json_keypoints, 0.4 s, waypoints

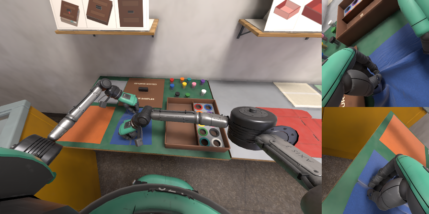R 321 212 14, 0 1 -100, -12 99 1, 0, tips 16 35 123, 20 50 125, 4 49 125, -13 47 122, -28 49 109. L 478 236 34, 0 -1 -100, -14 99 -1, 0, tips 20 -51 120, 19 -61 125, 5 -38 120, -12 -48 122, -27 -51 109. Base. Head 8 46. Camera 120 12 560, 62 10 -78, 14 -99 -1
{"right": {"points": [321.1, 210.2, 134.4, 322.2, 201.6, 14.3, 319.8, 221.5, 14.6], "thumb": [16.0, 35.0, 122.8], "index": [20.0, 49.6, 125.1], "middle": [4.2, 48.6, 125.0], "ring": [-12.9, 47.3, 121.9], "little": [-27.8, 49.3, 109.4]}, "left": {"points": [478.1, 236.4, 154.4, 476.5, 245.5, 34.3, 479.2, 225.7, 34.4], "thumb": [20.2, -50.9, 120.0], "index": [19.5, -61.5, 124.9], "middle": [5.0, -38.2, 120.2], "ring": [-12.2, -48.5, 121.9], "little": [-27.4, -51.1, 108.8]}, "base": [0.0, 0.0, 0.000], "head": [0.140, 0.803]}

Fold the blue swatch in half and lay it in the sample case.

{"right": {"points": [322.2, 209.2, 141.9, 323.4, 200.3, 21.8, 321.0, 220.1, 22.0], "thumb": [17.2, 52.6, 117.6], "index": [19.9, 37.2, 120.8], "middle": [5.0, 41.4, 122.5], "ring": [-12.9, 47.6, 122.0], "little": [-27.7, 49.8, 109.4]}, "left": {"points": [479.2, 235.3, 163.2, 477.7, 244.4, 43.2, 480.1, 224.5, 43.3], "thumb": [21.1, -77.3, 101.8], "index": [19.4, -39.5, 115.7], "middle": [5.2, -36.1, 118.5], "ring": [-12.2, -48.9, 122.0], "little": [-28.0, -52.4, 108.7]}, "base": [0.0, -0.5, 0.000], "head": [0.141, 0.803]}
